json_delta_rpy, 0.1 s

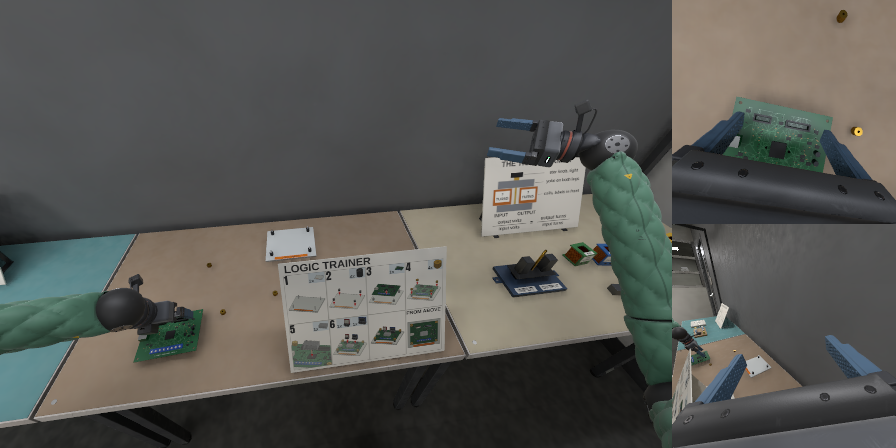R 793 -368 478, 46 88 -7, 87 -43 23, 110. L 510 492 56, 39 9 -91, 24 -97 0, 106. Base. Camera 142 4 767, 74 3 -67, 4 -100 0

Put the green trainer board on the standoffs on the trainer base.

{"right": {"position": {"x": 0.3, "y": 0.1, "z": -0.2}}, "left": {"position": {"x": 2.4, "y": 0.7, "z": -4.5}}}
